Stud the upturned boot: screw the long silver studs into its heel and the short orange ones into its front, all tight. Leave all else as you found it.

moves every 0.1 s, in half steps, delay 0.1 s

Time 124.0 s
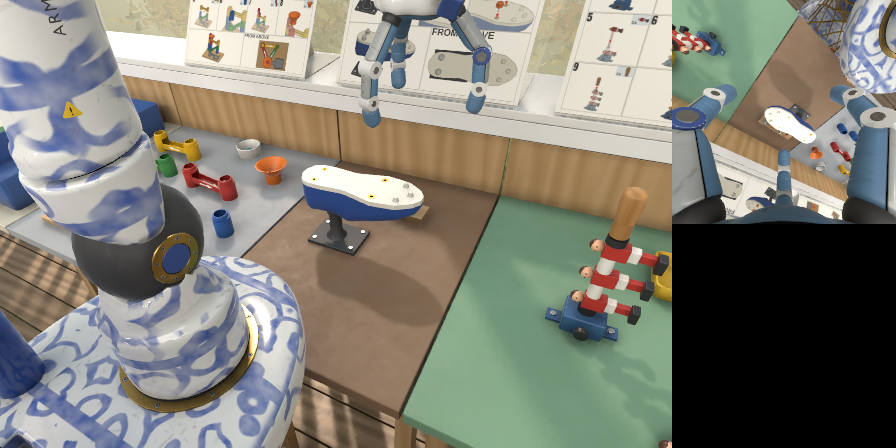C538 R515551372500600499405500530109t500436647i553531647m447531647e451475325

R488560606500468500500t500507500i491495500m509495500
R488560606501468501500t500508500i491494500m509494500
R488564603503468500500t500508500i490494500m509494500
R488564601503468500500t500508500i490494500m510494500
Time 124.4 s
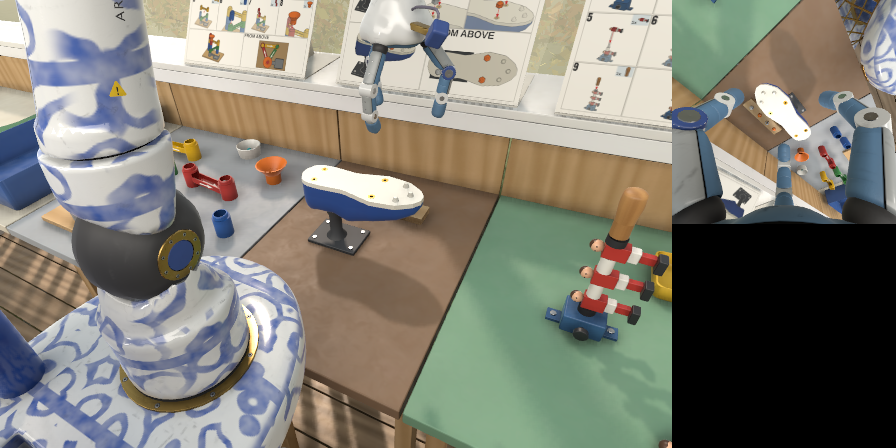C538 R513564394499600498400500506086t500445647i542524647m458524647e458477340

R488566598503468500500t500508500i490494500m510494500
R489570599503466500500t500508500i489494500m511494500
R489572599503468500500t500510500i489494500m511494500
R489574596503468500500t500512499i489494499m512494499
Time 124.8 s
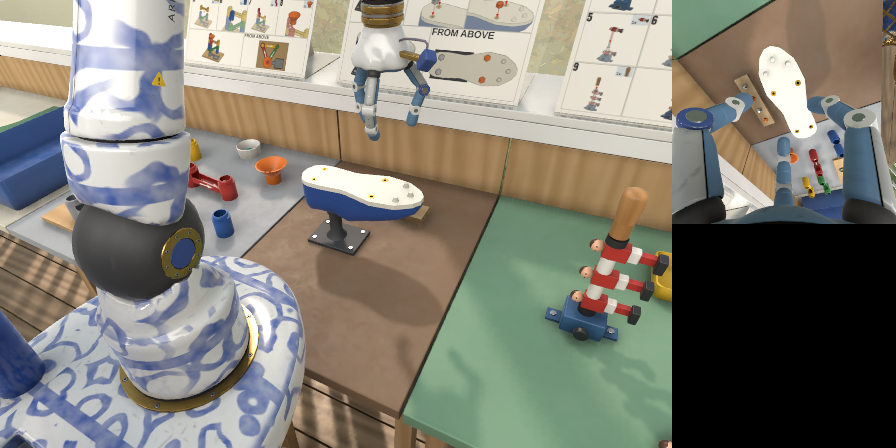C538 R510579415499600498402499482060t500455647i530517647m470517647e465484356

R491578595503468497500t500512499i488493499m512494499
R491580592503468497500t500513500i495497500m505497500
R491584586503470500500t500512500i496498500m504497500
R492590582503474500500t500512500i497499500m503498500
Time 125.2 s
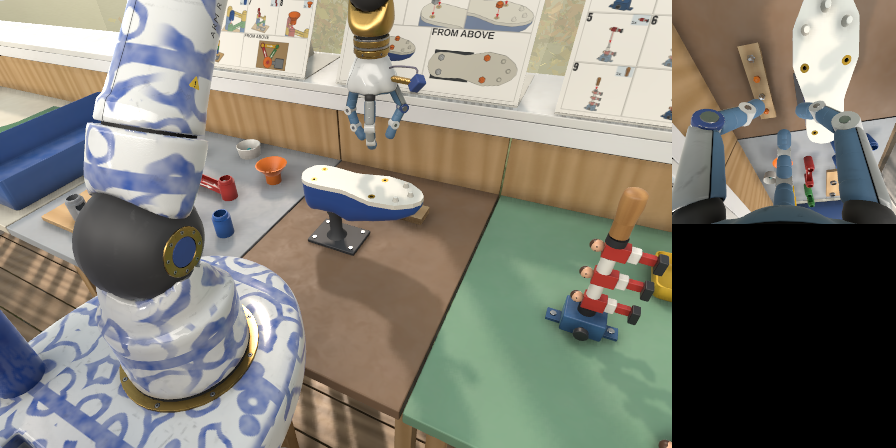C538 R508594432500600499407499462037t500469647i521512647m479512647e470492369

R494594572503482500500t500502499i494497498m506497498
R493594561503488500500t500509496i485491493m515491493
R498590545t500501500i500499500m501500500
R499580530t500508498i494496497m506497497e505554541
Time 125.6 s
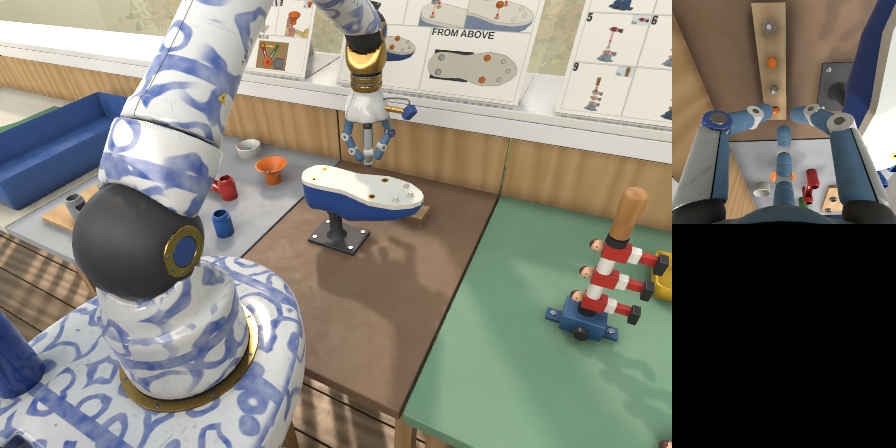C538 R506617448499600499413499451015t500480644i511506643m489506643e476510386

R499558516t500497502i507504503m493504503
R501538507t500499501i502502501m498501501
R501518501501500499500t500498502i506504503m494503503
R501506499
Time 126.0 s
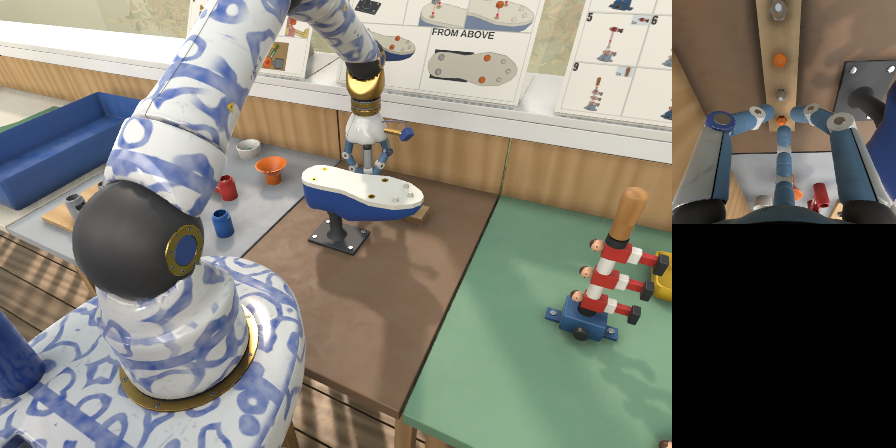C538 R506626450500600499413499451022t500479646i516509645m485509645e476516391

hold
hold
hold
R506510500
R510522499
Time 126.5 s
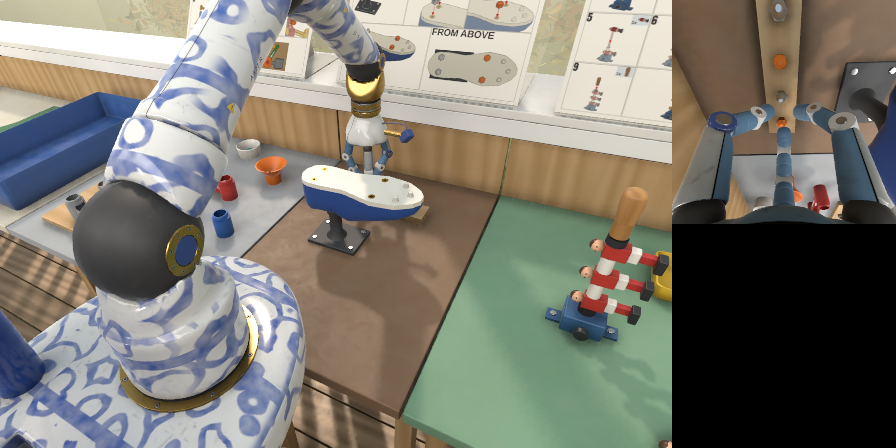C538 R506626450500600499413500451026t500479647i518511646m482510646e476517391

R508532500500498500500
R506538500
R503540500
R503534500
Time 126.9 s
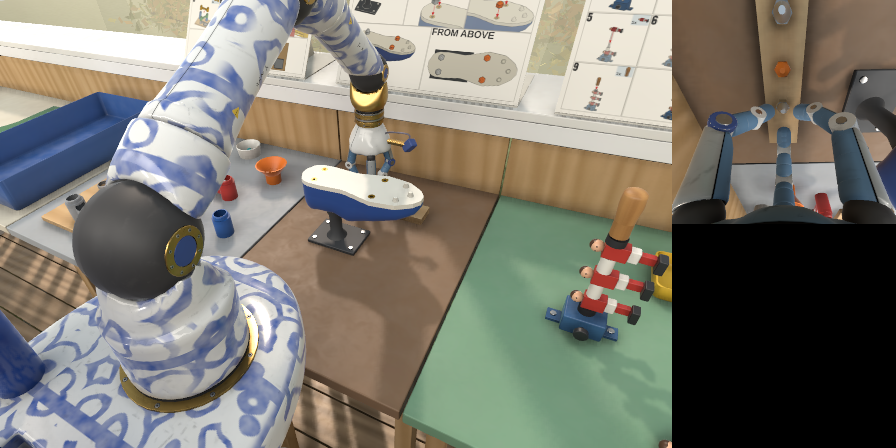C538 R508634450500600499413499450026t500479647i518511647m482510646e478522393

R500524500
R500514500
R500506500
hold
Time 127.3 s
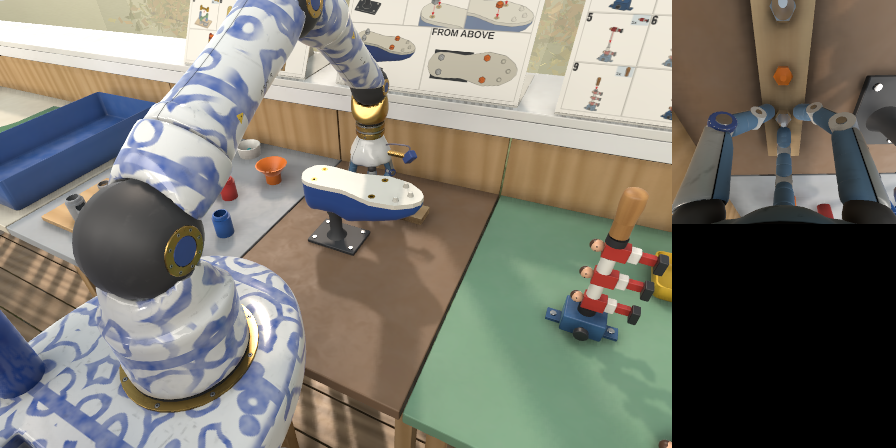C538 R508638450500600499413500450026t500479646i518511646m482510646e479524394

hold
Rt500502500i498498500m502499500
Rt500505500i496497500m504498500
hold
Rt500505500i496498500m504498500
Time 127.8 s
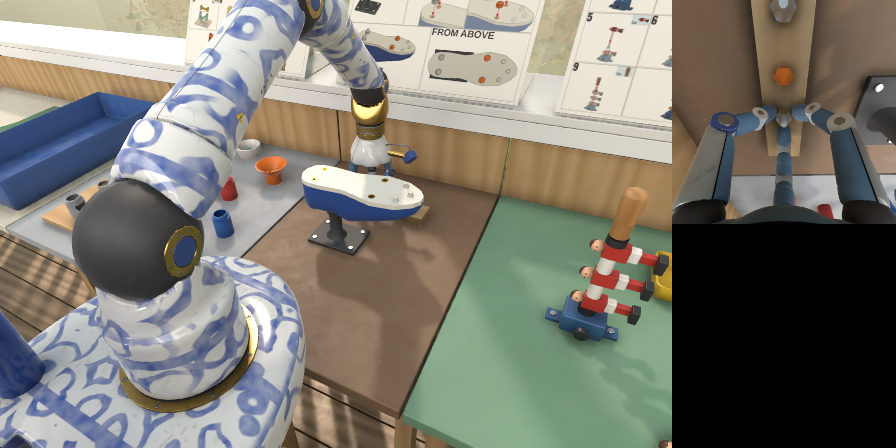C538 R508638450500600499413500450019t500483647i515509646m485509647e479524394

Rt500505500i496498500m504498500
Rt500505500i496498500m504498500
R500504500t500499500i498499500m500499500
Rt500503498i495497497m504497497
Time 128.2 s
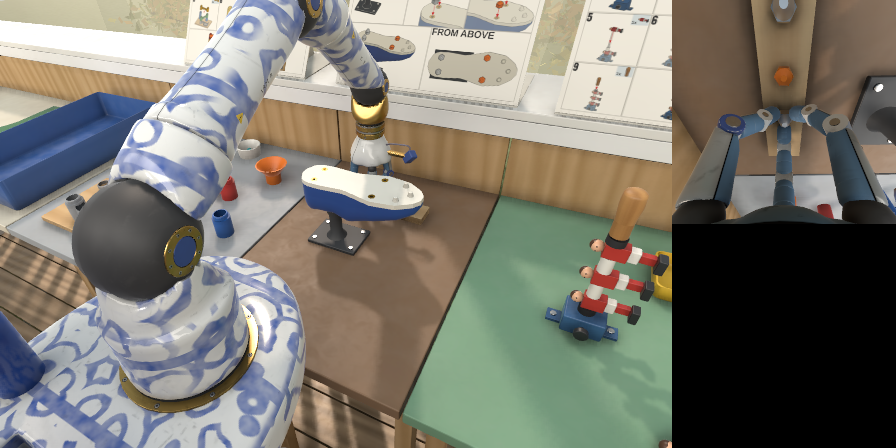C538 R508638450500600499413500450014t500486647i514508647m487508647e479524394

Rt500506496i491495495m508495495
Rt500509496i489494494m511494494
hold
hold
R499498499
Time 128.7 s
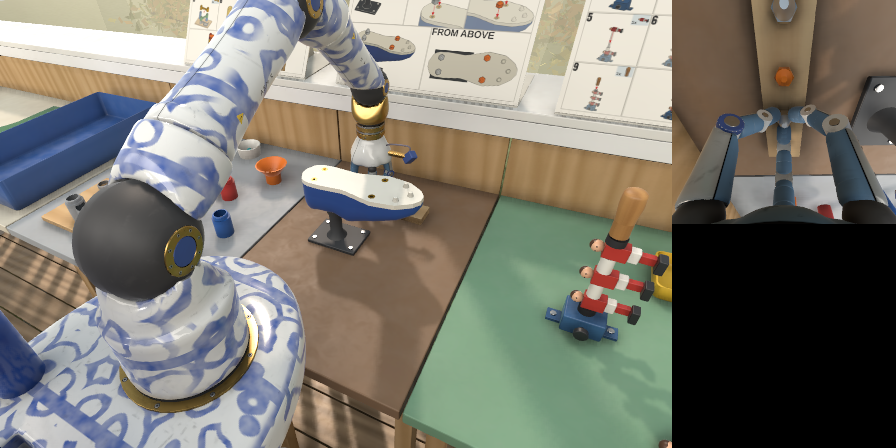C538 R508638450500600499413500450012t500487646i512507646m488507646e479524394

R499494499
R500486500
R500476500
R499460499
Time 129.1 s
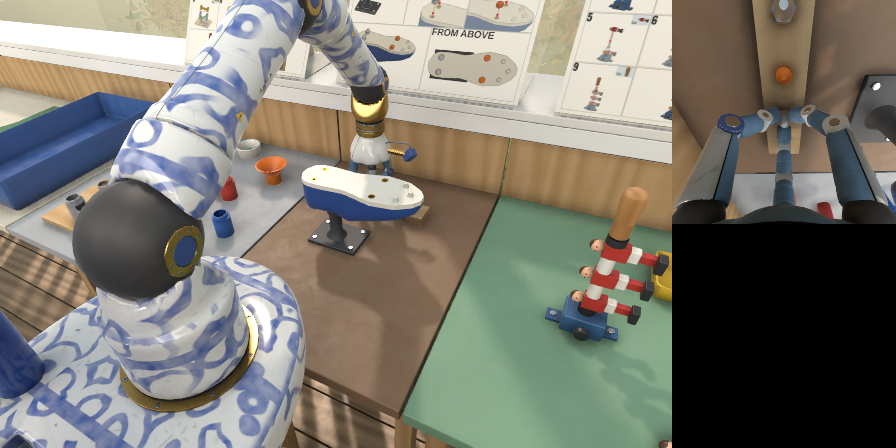C538 R508635450500600499413500450012t500487646i512507646m488507646e479522393

R497442497
R494418492
R490398487
R479386479e469428458
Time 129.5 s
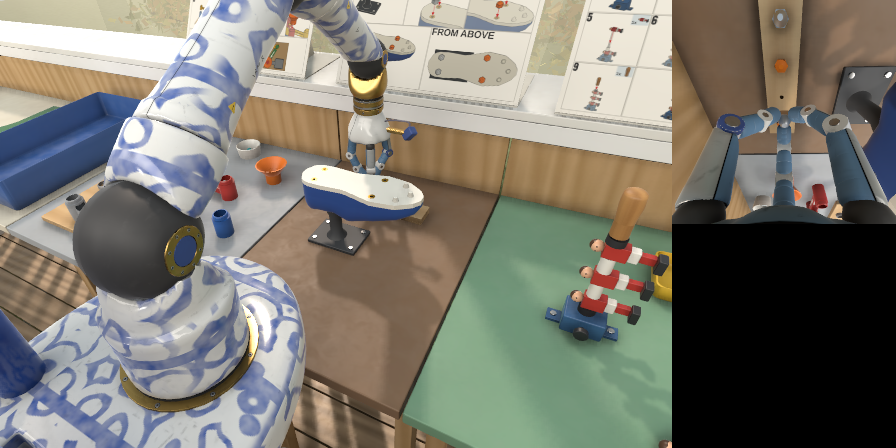C538 R507619448500600500413500450012t500487646i512507646m488507646e476511387

R467386468e461424451
R453394454e456420440
R443410441
R429432430
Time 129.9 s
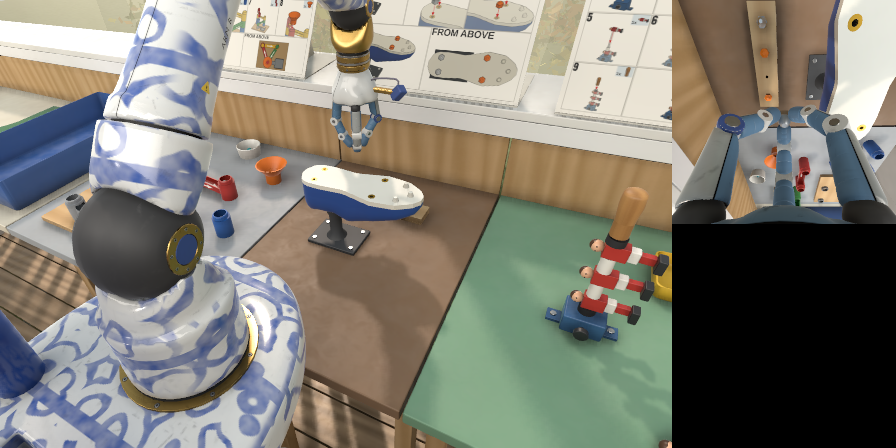C538 R499598441500600500413500451012t500487646i512507646m488507646e469498378

R420458421
R424490426
R440516438
R460528461
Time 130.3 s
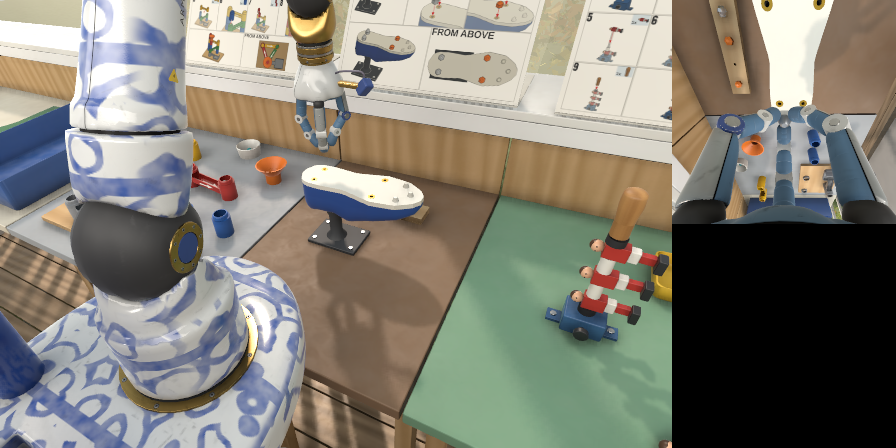C538 R484592425500600500413500451012t500487646i512507646m488507646e460485362

R480528480
R493518493
hold
hold
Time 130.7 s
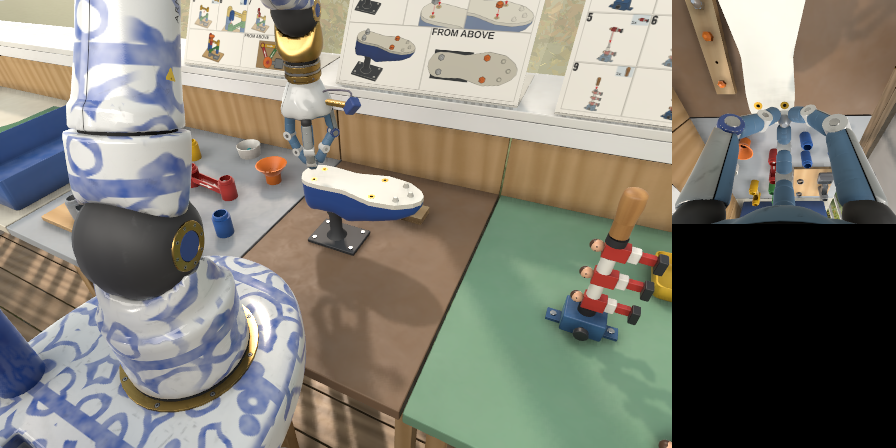C538 R480597421500600500413500451012t500487646i512507646m488507646e458484360

hold
hold
R500500500
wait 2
R499506501
R497514500
R497518500
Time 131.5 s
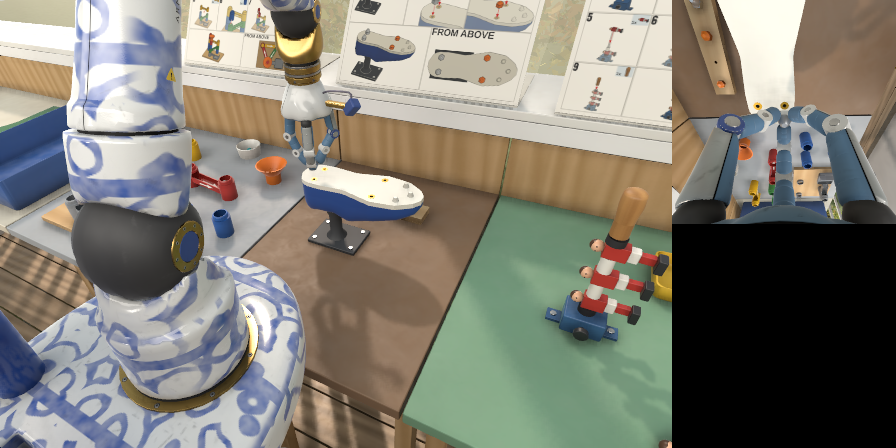C538 R479598421500600499413499451012t500487646i512507646m488507646e459484361

R499520501
R499520501
R500516500
R500514500
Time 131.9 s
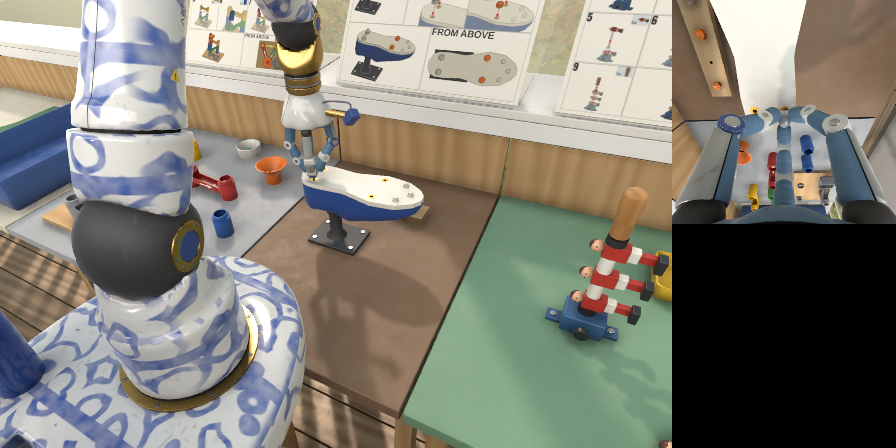C538 R479602421500600499413500451012t500487646i512507646m488507646e459486364

R500512500
R499508499
R500504500
R500504500
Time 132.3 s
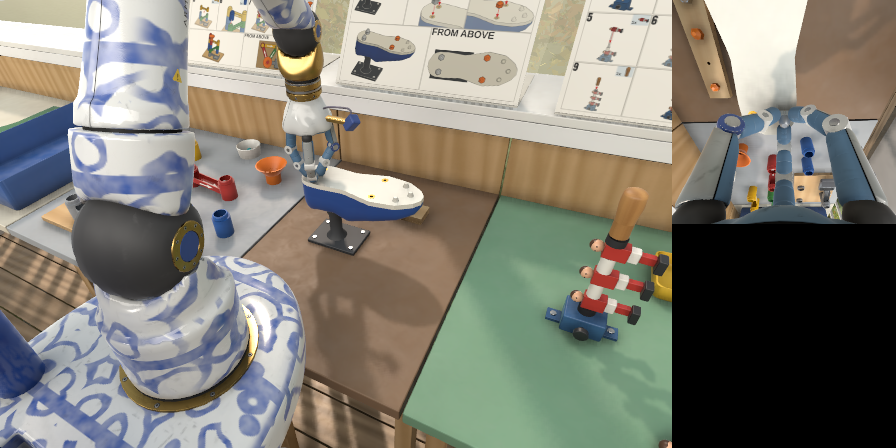C538 R479604421500600500413500451012t500487646i512507646m488507646e460486364

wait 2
R500502500500528500500t500510495i488492493m512493493
R500502500500558500500t500514493i484490490m517490490
R499504499500586500500t500514492i483490489
R499502499499608501500e473502510
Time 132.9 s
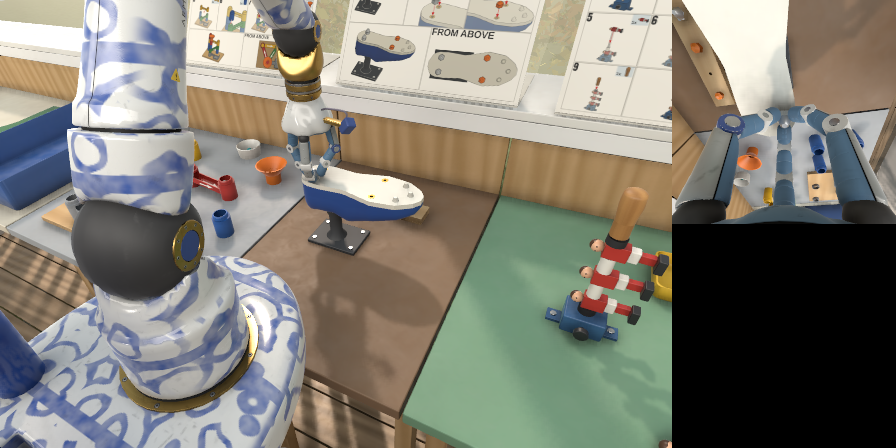C538 R479604421500600500403500477011t500487646i512506646m489507646e458486365

R499502499499616501500
R499502499500618500500
R499502499500618500500
R497502500499620501500
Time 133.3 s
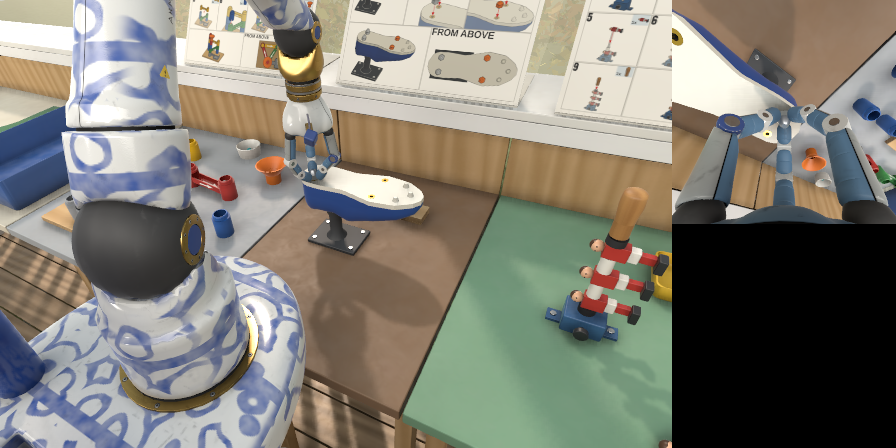C538 R479604421500600500418500558011t500487646i512506645m488507646e452487367

R497502500500620503500e470506513
R497502500500622503500
R497502500499620501500
R497502500499620501500
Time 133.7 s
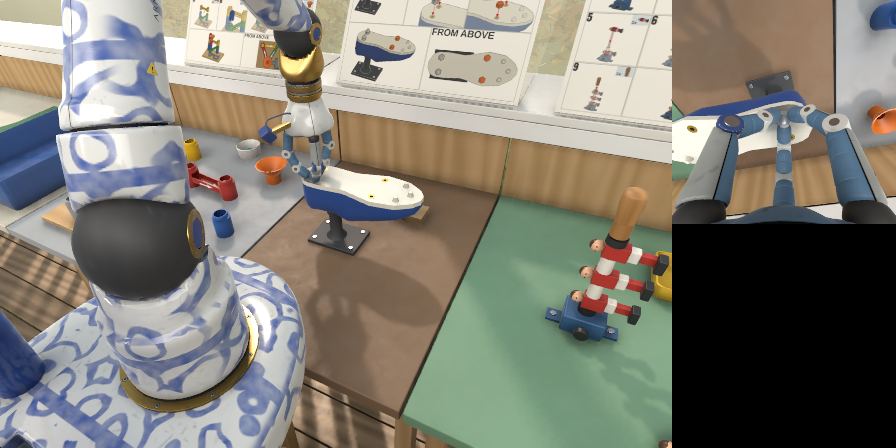C538 R479604421499600500493499600011t500487646i512506645m488507646e446488369

R496502501500620500500
R496502501499620501500
R496502501499620501500m517489489e462516516
R496504501499620501500
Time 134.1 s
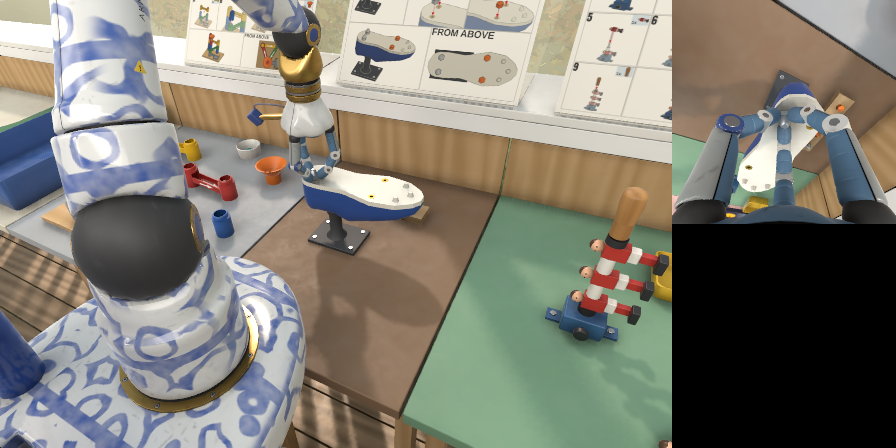C538 R479604421500600500573500568011t500487645i512507645m488507646e440490371

R496504501500618500500
R497502500500618500500e459518519
R497504500499622501500
R496504501499618501500
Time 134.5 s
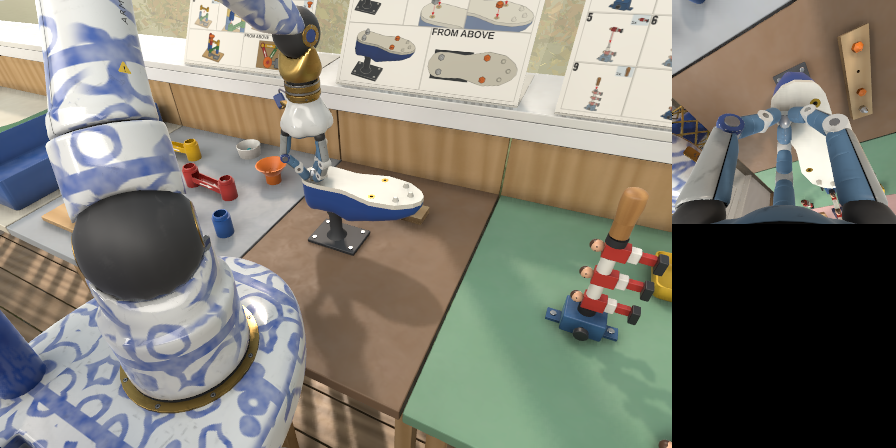C538 R479604421501600500599499488011t500488645i512507646m489507646e431493375

R496504501499620501500
R497504500500620500500e458532520
R497504500500620500500
R497504500499616501500t500513493i482491490m515488490
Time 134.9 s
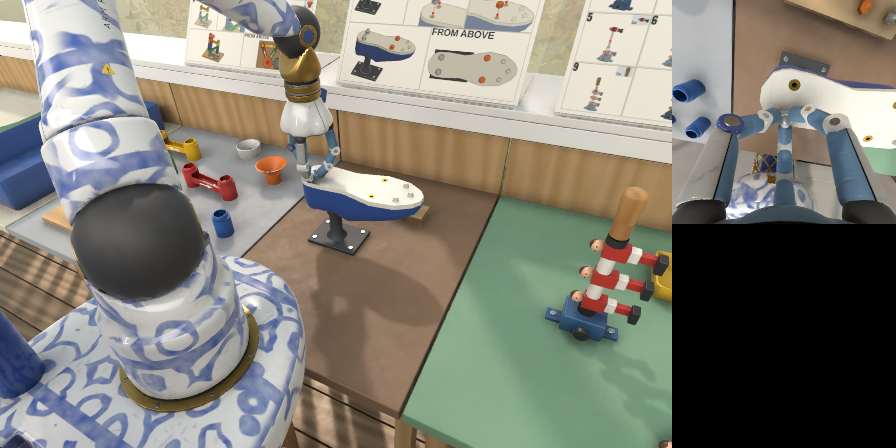C538 R479604421501600500554500416011t500488645i513506646m489508645e423499379

R497504500499598501500
R497504500499572501500e473528516
R496504499500542500500i481492489
hold
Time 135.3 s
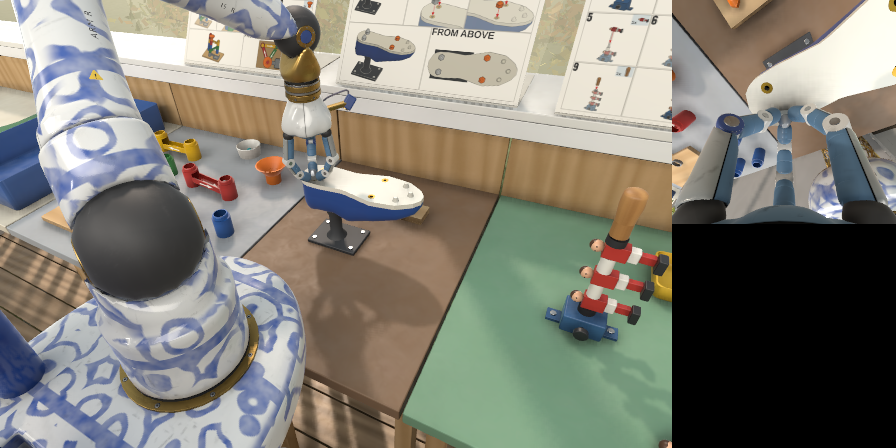C538 R480604421501600500493500400011t500487645i513506646m489507645e418504381

hold
hold
R499500501499502501500t500507497i490496496m507494496
R501496501t500500501i499500500m501500500
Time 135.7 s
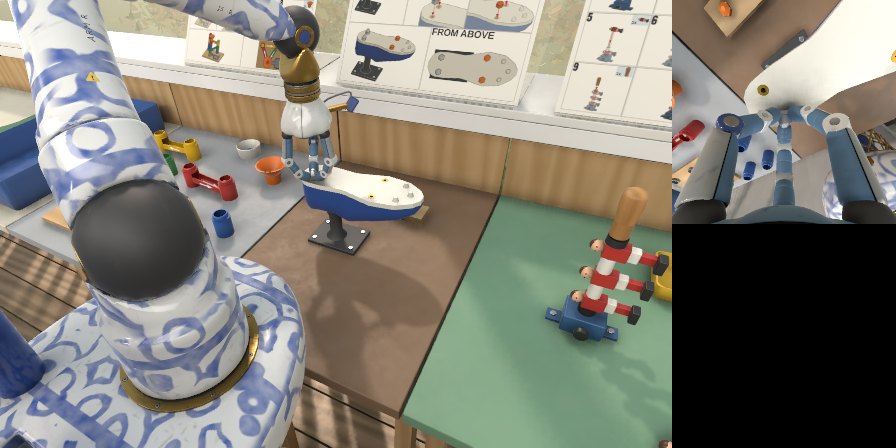C538 R480604421501600500490500401011t500487645i513506645m489507645e418505382

R501496501500484500500t500499500i501500500m499500500
R501496501500460500500t500499499i501501499m499500499
R500498500501426501500t500498499i501500499m499500499
R500498500501398501500t500497499i502501499m499501499
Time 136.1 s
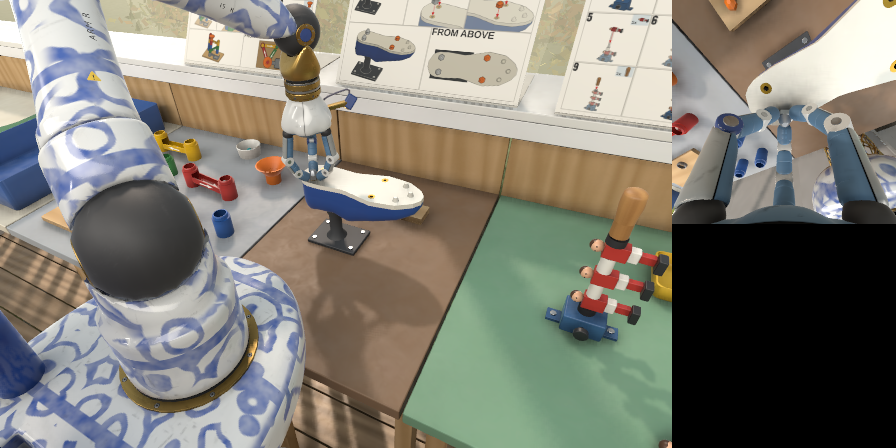C538 R480603421501600499510499400016t500485646i515508646m487508646e421502380

R501498499503384500500t500497500i502500500m499502500
R500498500501384499500i502500500m499502500
R500500500501384499500i501500500e532476481
R500500500501382499500m499500500
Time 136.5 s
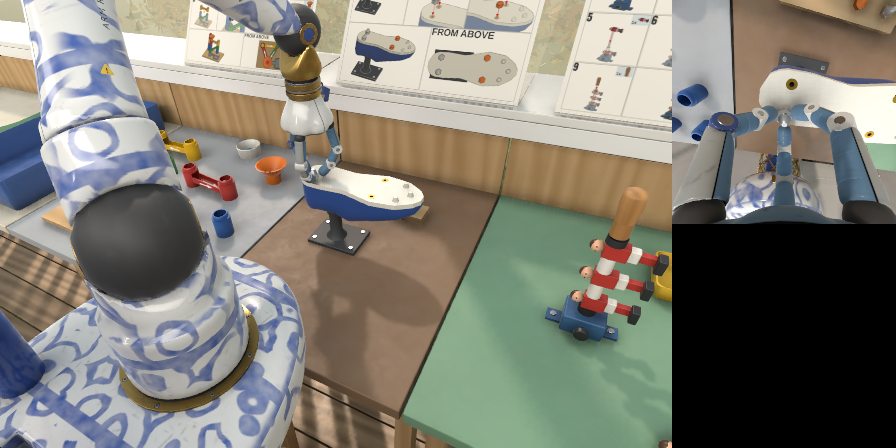C538 R480603421501600500581500441020t500482645i517508646m486509646e429495376

R501500499501382499500t500498501i500501501m498500501
R500498500500384500500i500502501m498500501
R500498500500382500500m498501501
R500498500500384500500i500501500
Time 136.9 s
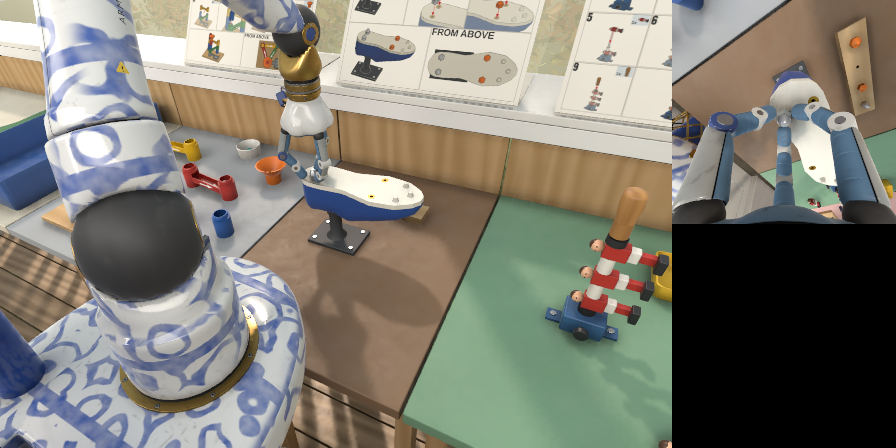C538 R479603421500600500597500525023t500481646i517510646m484510646e437490372

R500500500501384501500e530488490
R500500500501384501500t500499500
R500500500501384499500m499500500
R501498499501384499500
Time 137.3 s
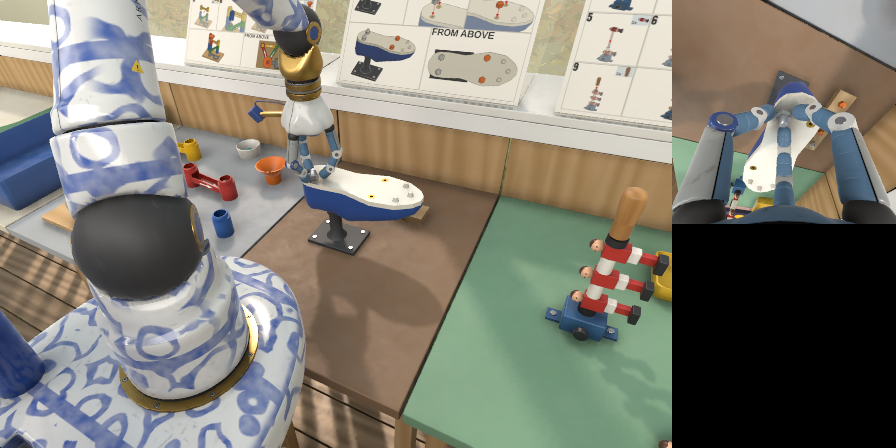C538 R479603421500600500542500591024t500480646i517510646m483510647e444488369

R501498499500384500500
R500500500500382500500
R500500500501382499500
R500500500501384499500e518498493
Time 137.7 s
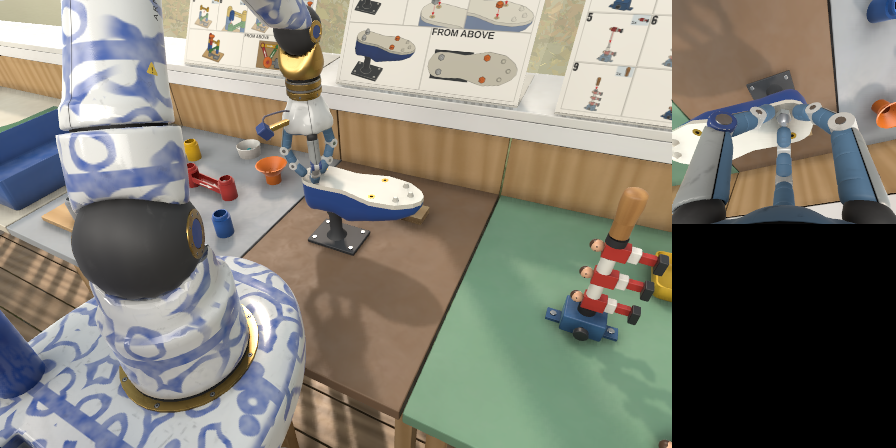C538 R479603421499600500457500590025t500479646i517510646m482510647e451487367

R500500500500384500500
R500500500499384499500
R501500499500382500500
R499502499500388500500
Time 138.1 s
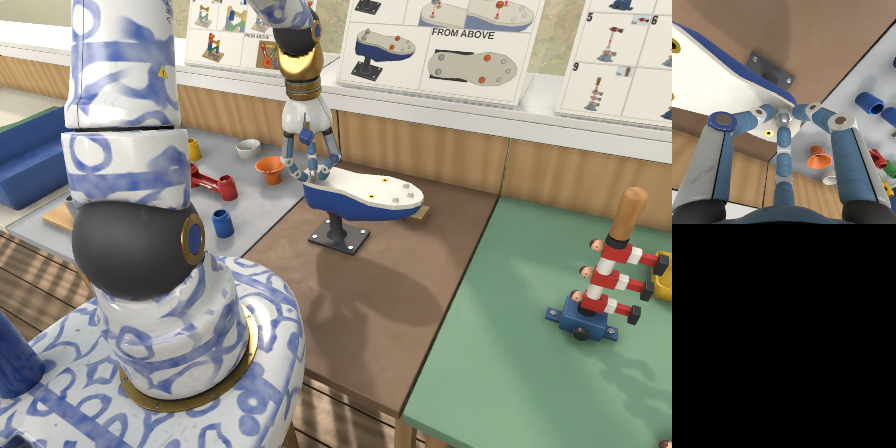C538 R479603421500600499403500525025t500479646i517510646m482510647e455486365

R500502500501406499500
R500502500501430499500t500502500i498499500m502499500
R499502499500460500500t500504500i496498500m504498500
R500500500500482500500t500504500m504498500
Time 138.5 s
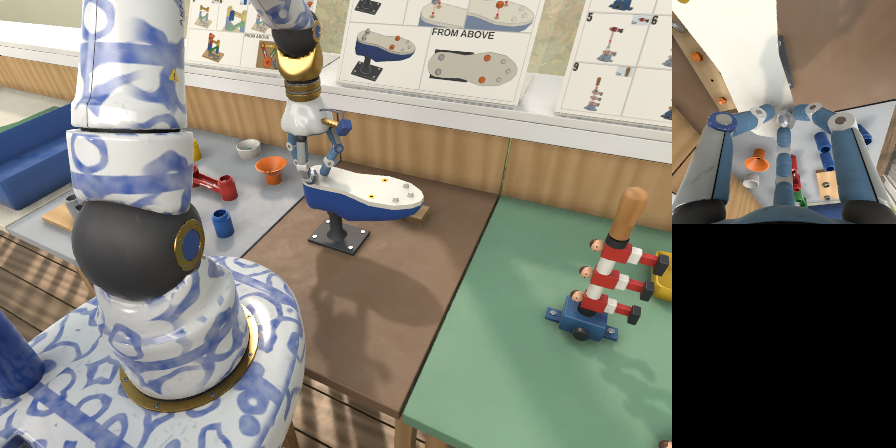C538 R479604421500600500407500463023t500480646i517510646m483510647e459486365

Rt500504500i496498500m504498500
Rt500504500i496498500m504497500
Rt500504500i496497500m504497500
Rt500501500i499499500m501499500
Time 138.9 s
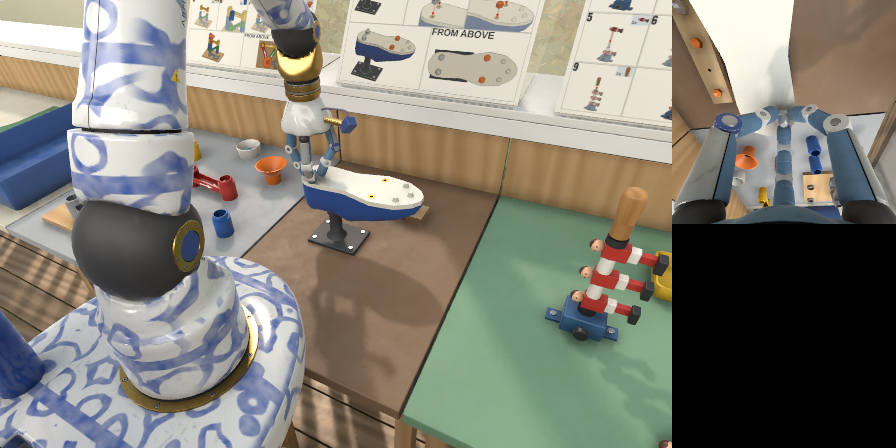C538 R479604421500600500409500459015t500485647i513508647m487507647e459486364

Rt500505497i492495495m508496495
R500502500500502500500t500511494i485491491m515492491
R500502500500508500500t500515492i481489487m519489487
R500500500500530500500
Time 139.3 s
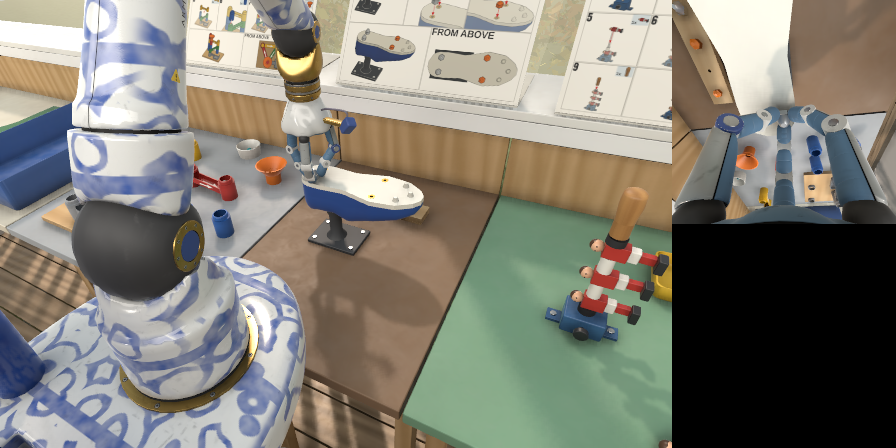C538 R479604421500600500408500461011t500486646i512507646m489507646e459486365

R500500500500556500500m517490489
R500498500499584501500i482490489e479500507
R500498500499602501500
R500500500500614500500
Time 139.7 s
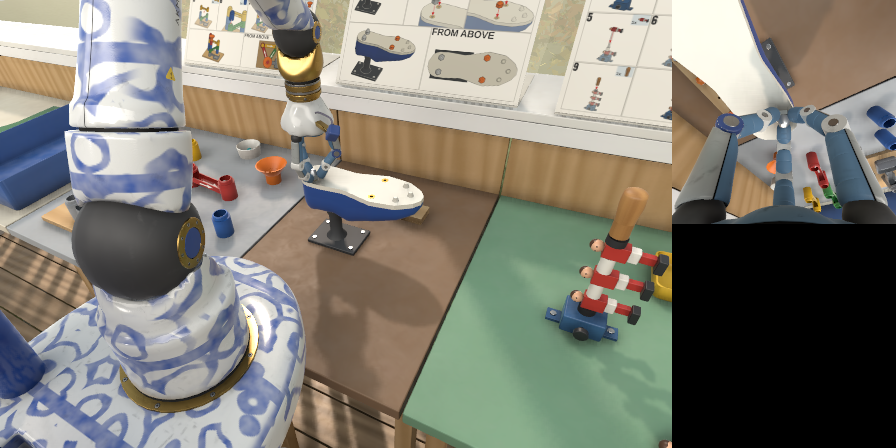C538 R479604421500600499400500508011t500486646i512507646m489506646e456486365

R500498500500614500500
R500498500500614500500
R500500500499616501500e472504509
R500498500500614503500
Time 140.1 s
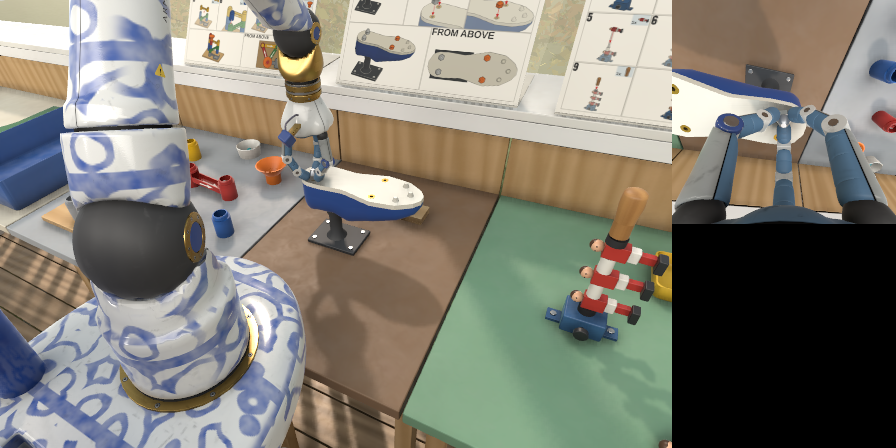C538 R479604421500600500450500586011t500486646i512507646m489506646e450487368

R500498500500614500500
R500500500500616500500
R500500500500616500500e468508513
R500498500499616501500
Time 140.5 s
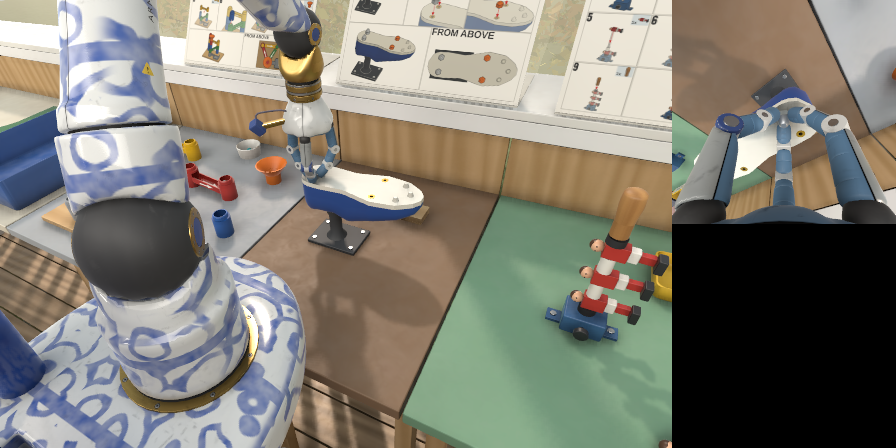C538 R480604421500600500532500595011t500486646i511507646m489506646e444488370

R499500501499616501500
R499500501500614500500
R499500501500616500500e462514513
R499500501500616500500
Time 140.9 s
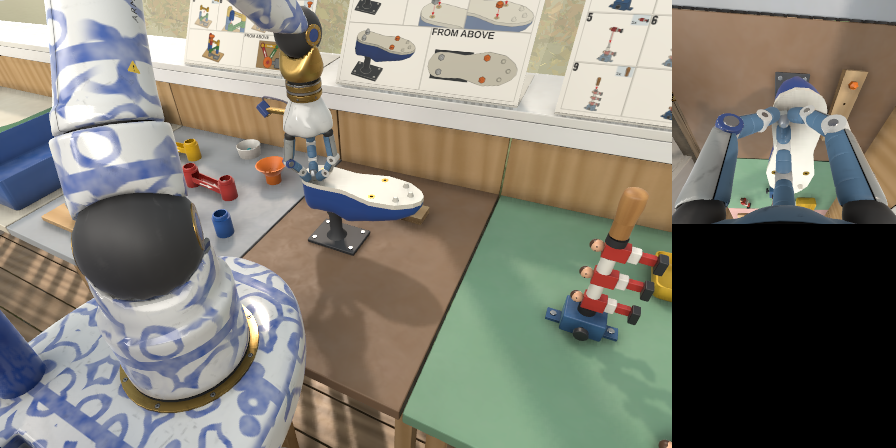C538 R480604421500600500593500536011t500486646i511507646m488506646e437491373

R499500501499614501500
R499500501499616501500
R499500501500614500500e459524519
R499500501500614500500
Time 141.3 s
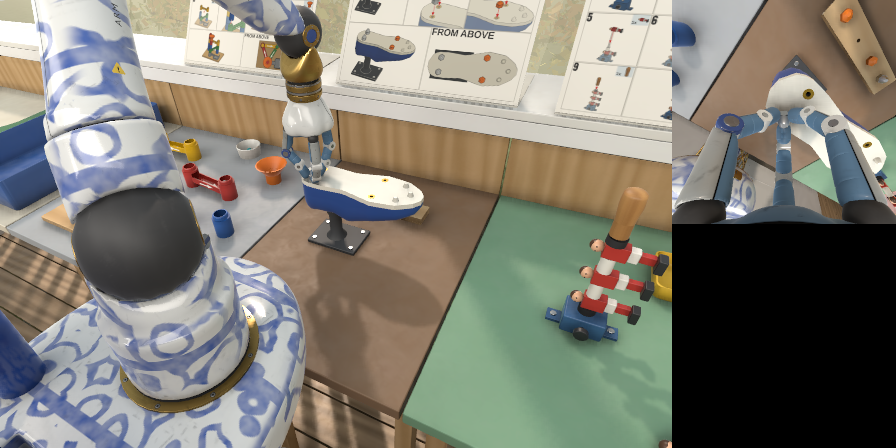C538 R480604421500600500593500463011t500487646i511507646m488507646e432494375

R499500501499614501500i484488489m518490489
R500500500499616501500
R500500500497612500500e459536522
R499500501497594500500
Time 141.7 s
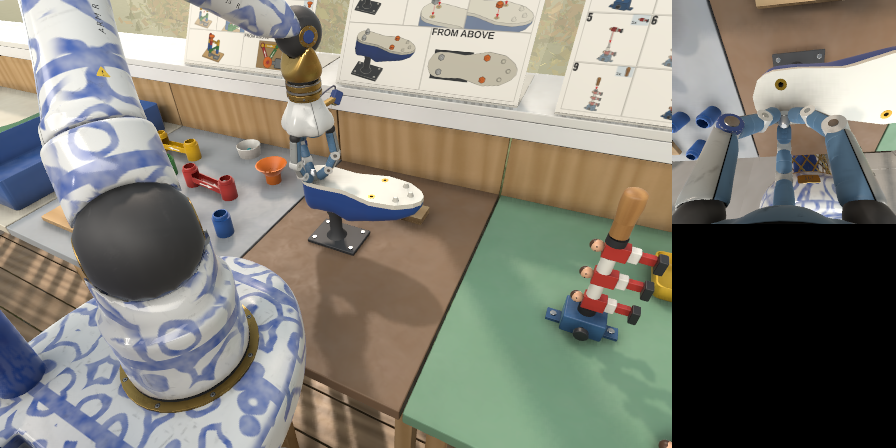C538 R480604421500600500523500403011t500487646i511507646m488507646e421502380

R499500501500572500500t500510495i487491492m514492492
R500498500500540500500t500503499i495497498m505497498
Rt500499500i499500500m499500500
R500496500500486500500t500499500i501500500
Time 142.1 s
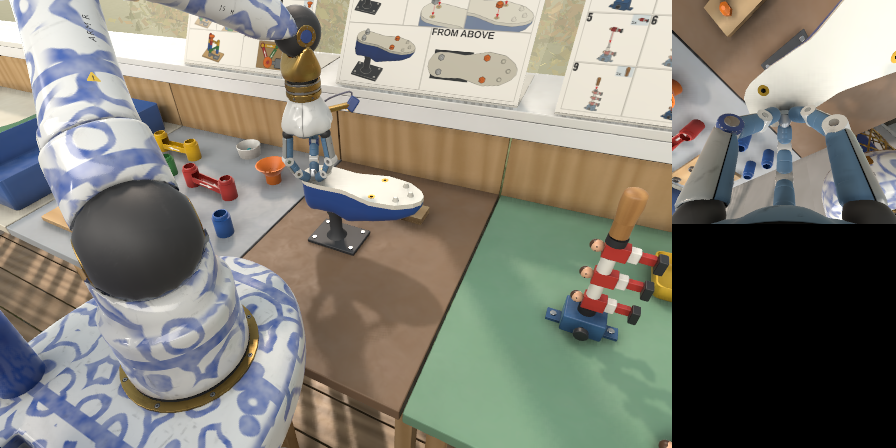C538 R480603421501600500489500401013t500486646i513508647m488508647e418505382

R500496500500458500500t500498499i501500499m498500499
R501498499500424500500t500497500i501500499m498500500
R500500500500398500500t500496500i503501499m496502500e530472484
R500500500501384499500m497502500
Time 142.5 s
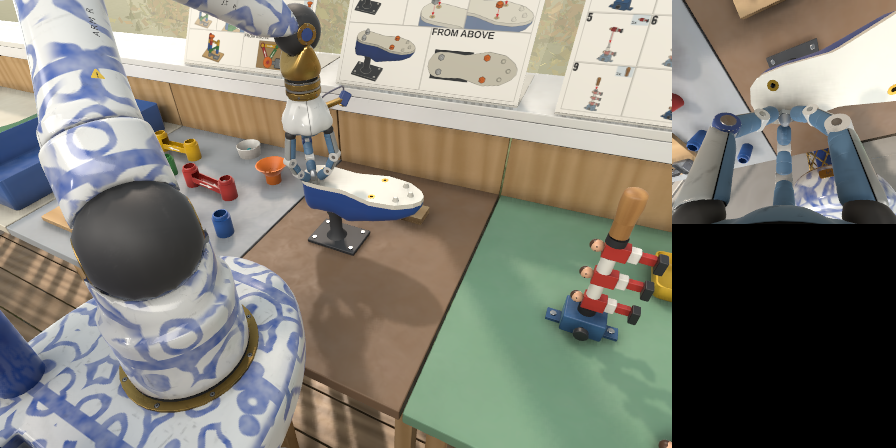C538 R480603421500600500539499408019t500483646i515509646m485508646e423500379

R500498500503382500500t500499500
R501498499501382501500t500499500i501501500
R501498499501382499500m499500500e537476483
R500500500501382499500t500499500i501500500m499500500
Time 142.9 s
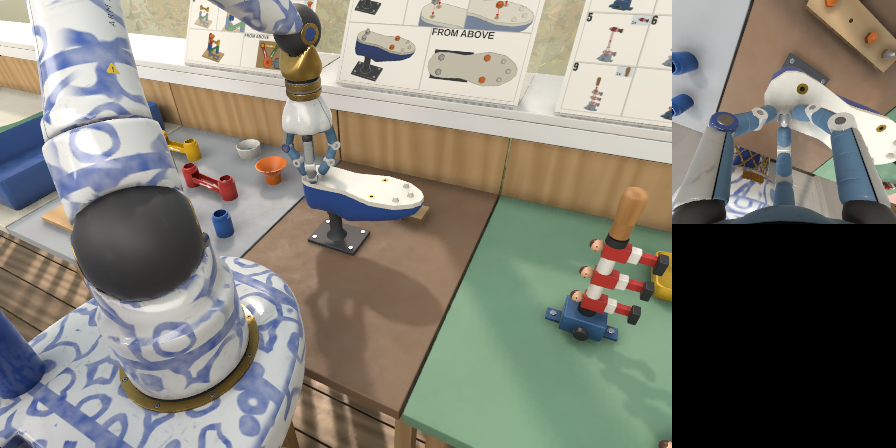C538 R480603421500600500596500471023t500481646i517510646m483510646e431494375

R499500499501382499500
R500498500500384500500t500499500
R500498500500384500500
R500498500500382500500
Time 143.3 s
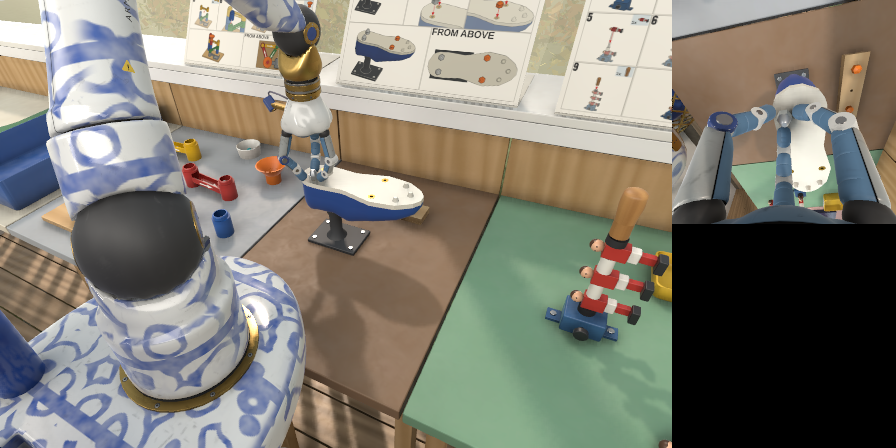C538 R479603421500600500583500556024t500480646i518510646m483510646e439490371

R501500499500384500500e528492488
R503500500501384499500
R500500500501384499500
R499498499500382500500
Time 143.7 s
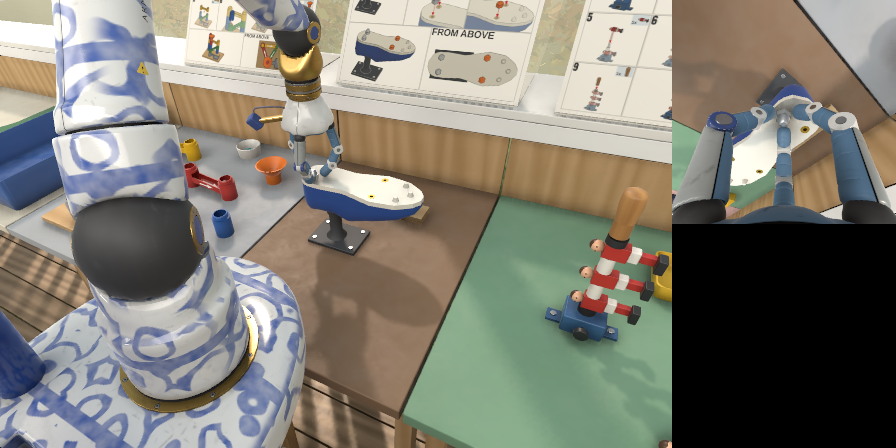C538 R479603421500600500511500599025t500480646i518510646m483510646e446488369

R500498500500384500500
R500500500500384500500
R500500500500384500500e520496494
R500500500500382500500
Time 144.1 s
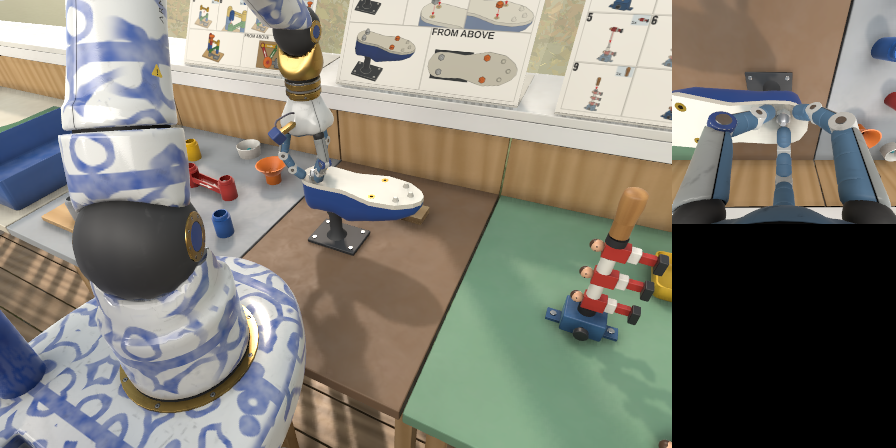C538 R479603421500600500439500579025t500480646i518510646m483510646e451487367

R500500500500384500500
R501500499501384499500
R500502497501386499500
R499502499500406500500
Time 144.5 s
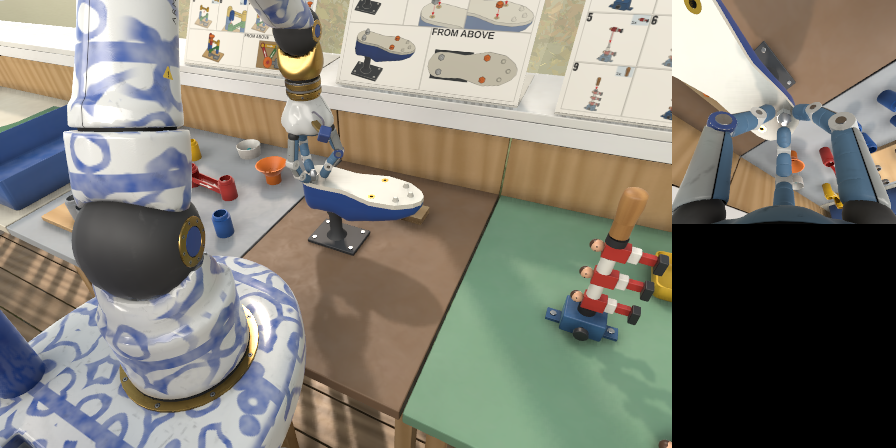C538 R479604421500600500400500503025t500480646i518510646m483510646e455486365

R500502500500430500500t500501500i498499500m502499500
R500502500500458500500t500504500i496498500m504498500
R500500500500482500500
Rt500504500i496498500m504498500
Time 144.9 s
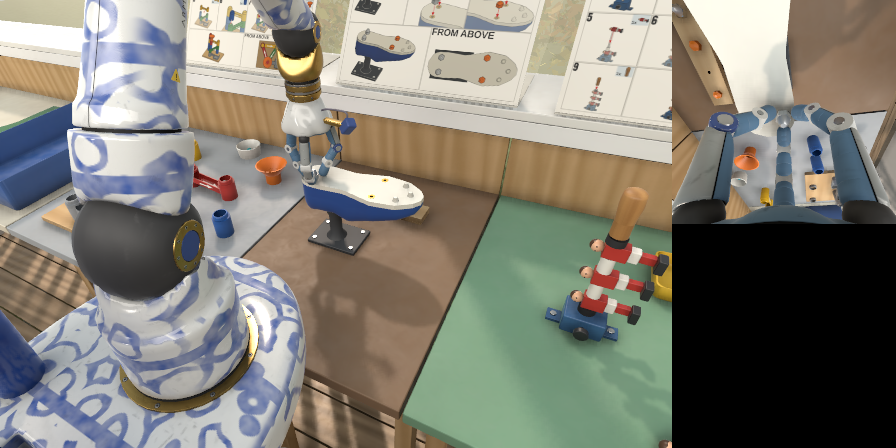C538 R479604421500600499409500459018t500483646i515508646m485508646e459486365

Rt500504500i496498500m504498500
Ri496498500m504498500
Rt500499500i499500500m501499500
Rt500505498i493496496m507496496
R500500500500502500500t500511494i486492491m514492491
R500500500500508500500t500515492i482489488m518489488
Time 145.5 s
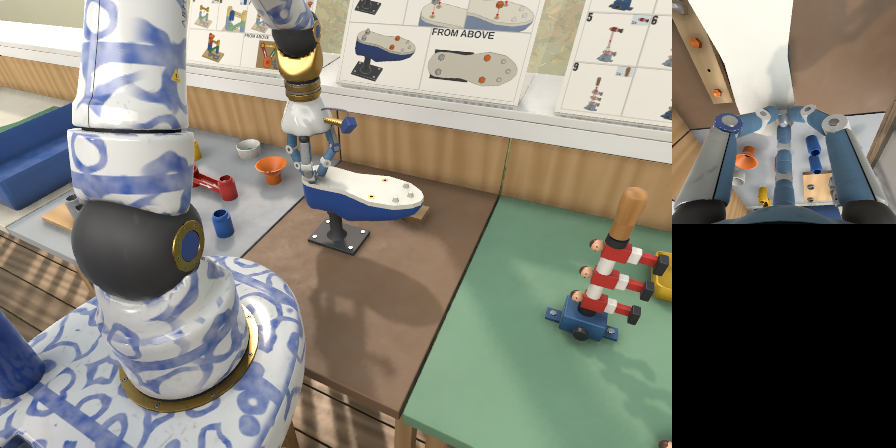C538 R479604421500600499409500459013t500485646i512507646m488507646e459486365

R500500500500530500500
R500500500500554500500t500513493i483490489m517490489e483500506
R500498500500582500500
R500498500500604500500
